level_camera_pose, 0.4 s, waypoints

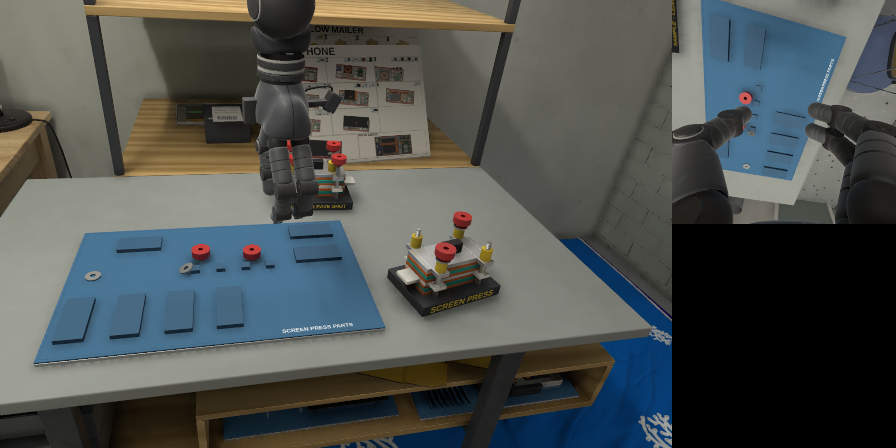R -56 345 622, 1 100 0, 37 0 -93, 71, tips 0 -55 177, 15 39 168, -15 40 170. Base. Camera 522, 4 52 85, 100 -7 0
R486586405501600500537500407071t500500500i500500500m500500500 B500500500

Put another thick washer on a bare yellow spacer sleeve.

R460586406499600501537501407044t500519484i500489493m500489490
